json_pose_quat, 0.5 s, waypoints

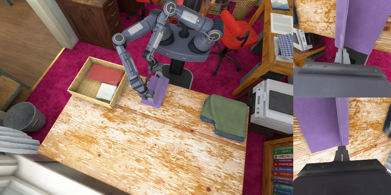R 572 -76 842, 0 46 -89, -2 89 46, 3. L 338 -80 843, -1 47 -88, 1 -88 -47, 3. Base. Camera 977 67 1837, -38 -17 -91, -34 94 -4
{"right": {"position": [0.572, -0.076, 0.842], "rotation": [0.000, -0.011, 0.971, 0.238], "gripper": 0.003}, "left": {"position": [0.338, -0.080, 0.843], "rotation": [0.241, -0.971, -0.008, 0.004], "gripper": 0.003}, "base": [0.000, 0.000, 0.000]}

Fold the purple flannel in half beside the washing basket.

{"right": {"position": [0.573, -0.111, 0.822], "rotation": [-0.003, -0.011, 0.966, 0.257], "gripper": 0.000}, "left": {"position": [0.338, -0.114, 0.823], "rotation": [0.258, -0.966, -0.010, 0.003], "gripper": 0.000}}
